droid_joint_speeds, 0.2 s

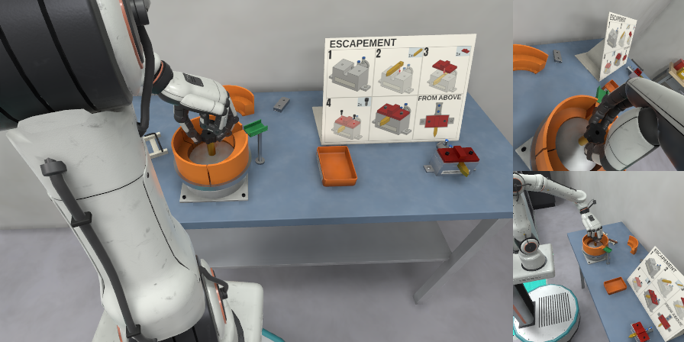R joints -24 -1 123 -64 76 90, 510 44 1019, 1 0 -100, 42 -91 0, 29, tips 21 39 176, 35 89 178, 9 90 177, -14 61 79, -31 60 72. Torso joints 522. Base. Camera -69 -130 1538, 67 7 -74, 8 -100 -1

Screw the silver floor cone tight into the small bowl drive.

[0.01, 0.44, -0.52, 0.07, 0.93, 0.46, 0.89, 0.000, 0.000, 0.000, 0.000, 0.000, 0.000, 0.000, 0.000, 0.000, 0.000, 0.000, 0.000, 0.000, 0.000, 0.000, 0.000, 0.000, 0.000, 0.00]
